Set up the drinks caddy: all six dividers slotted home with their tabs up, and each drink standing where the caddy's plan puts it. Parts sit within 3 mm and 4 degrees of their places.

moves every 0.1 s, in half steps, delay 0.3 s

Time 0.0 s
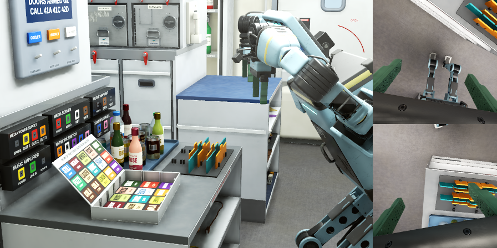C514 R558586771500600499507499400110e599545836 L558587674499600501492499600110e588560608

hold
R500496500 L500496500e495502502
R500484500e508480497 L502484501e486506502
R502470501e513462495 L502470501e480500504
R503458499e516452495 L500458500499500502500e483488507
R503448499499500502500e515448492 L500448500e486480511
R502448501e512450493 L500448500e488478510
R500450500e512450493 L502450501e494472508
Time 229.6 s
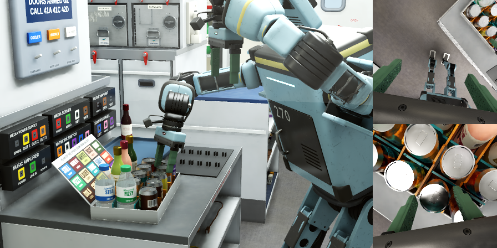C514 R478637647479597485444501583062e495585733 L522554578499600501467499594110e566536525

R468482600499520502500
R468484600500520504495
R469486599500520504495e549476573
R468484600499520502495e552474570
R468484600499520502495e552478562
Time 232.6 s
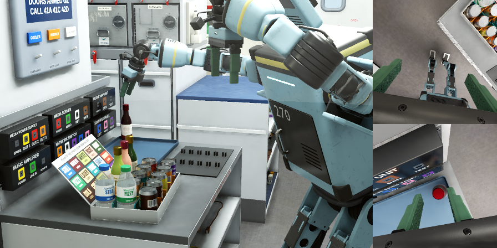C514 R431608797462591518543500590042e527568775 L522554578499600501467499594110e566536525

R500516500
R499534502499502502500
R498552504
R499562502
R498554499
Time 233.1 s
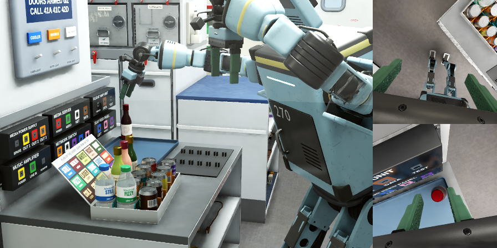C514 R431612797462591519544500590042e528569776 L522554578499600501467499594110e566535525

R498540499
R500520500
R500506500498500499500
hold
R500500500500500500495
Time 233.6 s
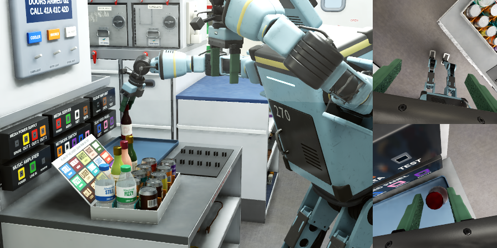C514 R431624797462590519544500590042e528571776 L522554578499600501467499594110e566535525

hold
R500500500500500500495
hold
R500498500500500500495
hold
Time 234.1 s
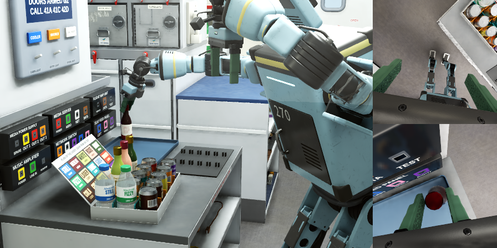C514 R431624797462591518544500590033e528571776 L522554578499600501467499594110e566535525

R500500500500500500495
hold
R500500500500500500495
hold
hold
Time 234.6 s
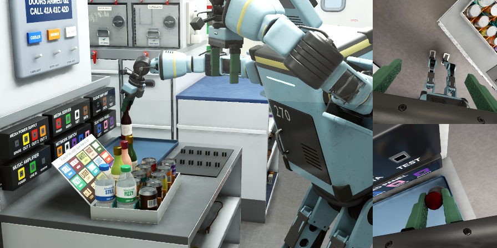C514 R431624797462591518544500590024e528571776 L522554578499600501467499594110e566535525

hold
R500486500
R500468500
R500442496
R502426483500498500500
R503434448501490503500
R503456412501484503500
R504466397500482500500
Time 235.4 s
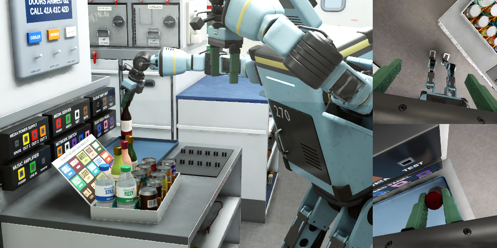C514 R431618797462591518544500590024e528570776 L522554578499600500467499594110e566535525

R505468395500482500500
R506468394500482500500
R505468395500482500500
R503468394500482500500
R505468395500482500500e478494487
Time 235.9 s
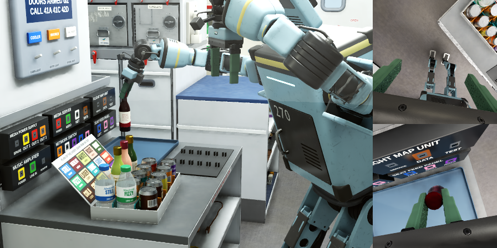C514 R432604772459590513530500595024e529568776 L522554578499600501467499594110e566535525

R505468395498482499500e475492483
R506466394497482501500e467496477
R507468396500482500500e464496473
R505468395500482500500
R504468397500482500500
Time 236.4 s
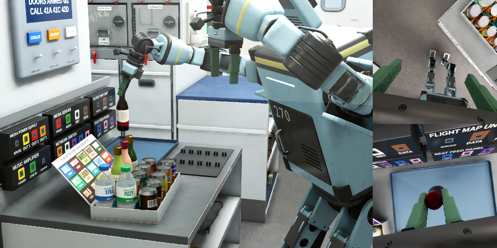C514 R433595743458591505513500599024e522567772 L522554578499600500467499594110e566535525

R504468397499482502500
R507468396499482502500
R506468398500482500500
R504466397500482500500e455484447
R505468395500482500500e457480443
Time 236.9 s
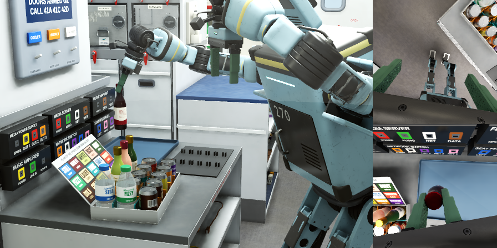C514 R435587714458591498496501600024e510566761 L522554578499600500467499594110e566536525

R506468398499482502500e460482440
R507466396499482502500e461482434
R507466396499482502500e466480434
R507470396500482500500
R506466398500482500500
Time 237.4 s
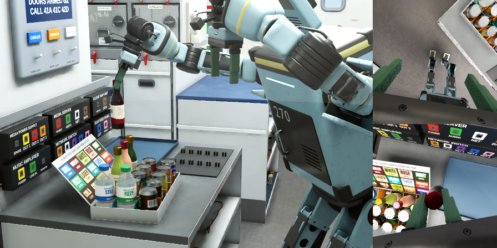C514 R436579688459591491480500598024e501562748 L522554578499600501467499594110e566536525

R507468396500482500500
R505468395499482502500
R505472395499482502500
R508484394500482500500
R507502396500482500500
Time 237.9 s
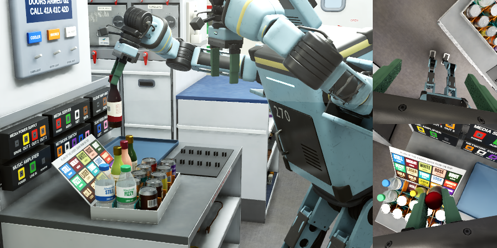C514 R438571659461591484464501593024e492556727 L522554578499600500467499594110e566536525

R505530404499484502500
R505556418499486502500
R504580442500490500500
R502592465500494500500
R502596483
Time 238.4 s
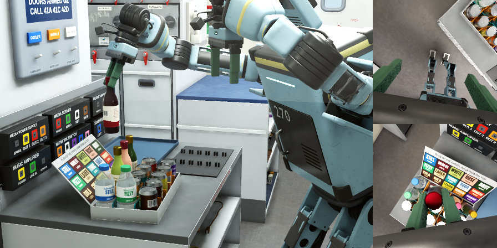C514 R440572628464590477447500585024e489555702 L522554577499600501467499594110e566536525

R502588496498498499500
R502566501
R501540503
R500516500
hold
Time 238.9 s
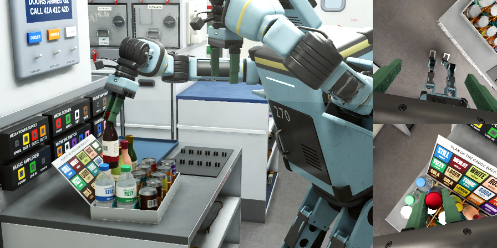C514 R440595620465590475444501583024e488566702 L522554578499600501467499594110e566536525

hold
hold
hold
R502516501502502501500
R501536498
R501550498
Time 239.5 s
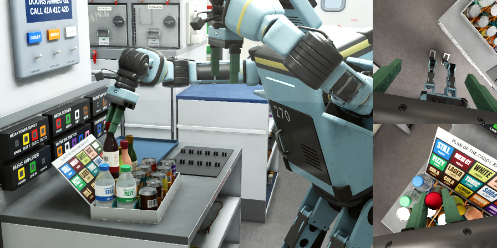C514 R440600621465591475443501582024e488569703 L522554578499600501467499594110e566536525

R500552500501500498500
R502556501
R502556501
R502548501
R502538501
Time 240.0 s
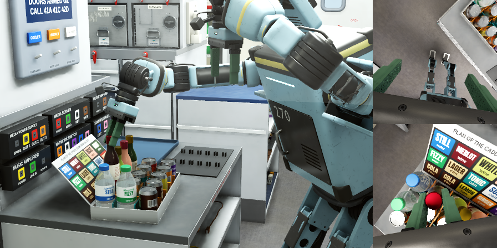C514 R440614620466591477444500583024e488576703 L522554578499600501467499594110e566536525

R500528500
R500518500
R500506500
R502502501
hold
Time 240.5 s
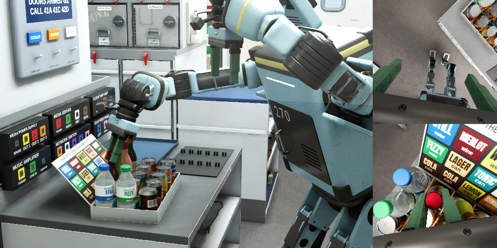C514 R440624620466591477444500583024e489581704 L522554578499600501467499594110e566536525

hold
R500504500500500500512
hold
hold
hold
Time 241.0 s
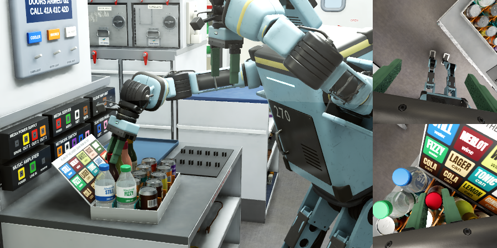C514 R440624621465591476444500583033e489581704 L522554578499600501467499594110e566536525

R500496500500500500540
R500486500500500500540
R500472500500500500540
R502450501500500500540
R503428504500502500531
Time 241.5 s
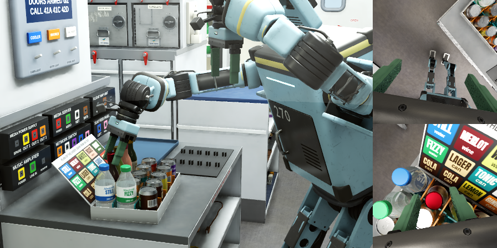C514 R440623621465591477444500583065e489581704 L522554578499600501467499594110e566536525

R510416512501508498500
R520414523501516498500
R528426534501526498500
R535440542501532498500
R539452544502532496500
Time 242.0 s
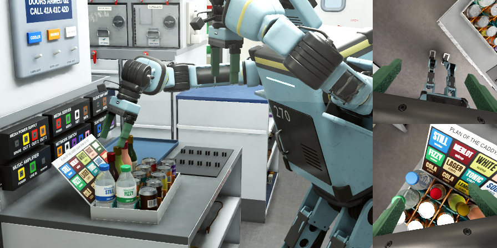C514 R443604623464591479450500586110e488572705 L522554578499600501467499594110e566536525

R536456545502532496500e501470521
R537458543502534496500
R539458544502534496500e504464520
R536460540501530498500e506448523
R531466536501526498500e510442525
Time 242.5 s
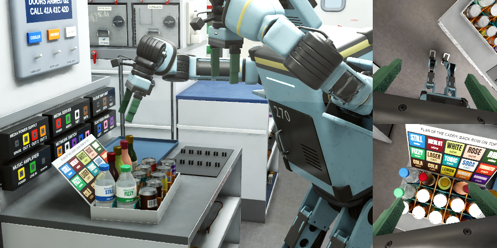C514 R453590635462592491479500598110e488564711 L522554578499600501467499594110e566536525

R523476525501520498500e508458515
R514482516501512498500e506472510
R507496508e503488504
hold
R500500500500500500500
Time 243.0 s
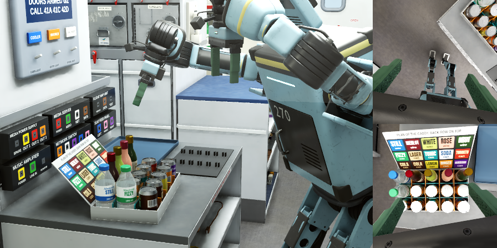C514 R460582643462593500500500600110e490552717 L522554578499600501467499594110e566536525

hold
hold
hold
hold
hold
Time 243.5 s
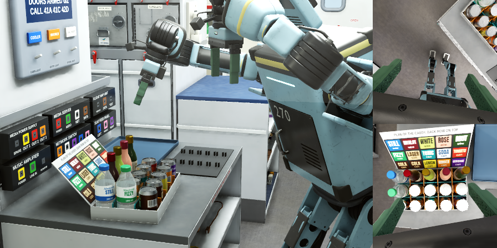C514 R460581644462593500501500600110e490552717 L522554578499600501467499594110e566536525

hold
hold
hold
hold
hold
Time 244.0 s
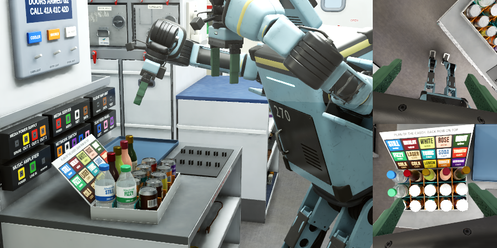C514 R460581644462593500501500600110e490552717 L522554578499600501467499594110e566536525

done
